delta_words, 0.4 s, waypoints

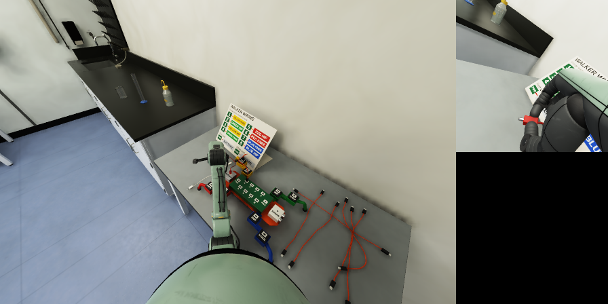R -84 636 618, -7 96 29, -2 -29 96, 1, tips 23 41 128, 24 69 130, 8 54 76, -13 52 67. Base. Head 0 44. Camera 772, 0 69 72, 100 0 0

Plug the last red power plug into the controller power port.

R right 51 up 28 near 38 tipaway 8 ccw 13 tipright 25 close 1t501508497i502492496m500500501r500500500 B500500500
